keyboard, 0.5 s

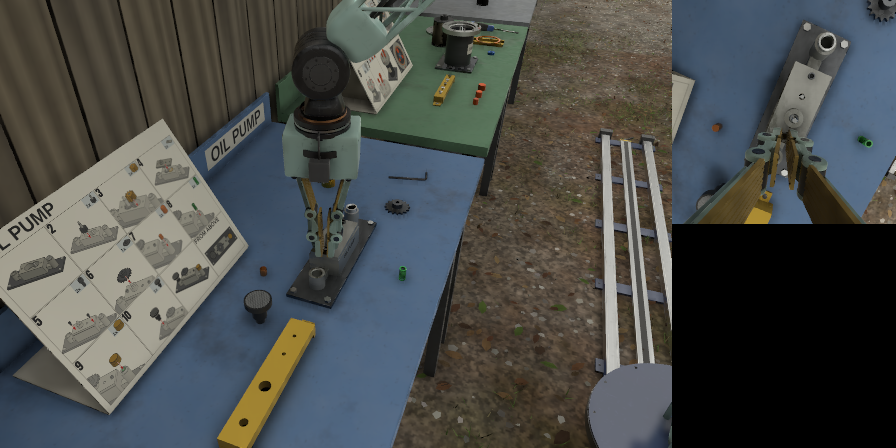R -24 620 769, 0 100 0, 100 0 -10, 8. Camera 700, 0 60 80, 100 1 0

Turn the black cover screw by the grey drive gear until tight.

> a3 w2 e37 x8
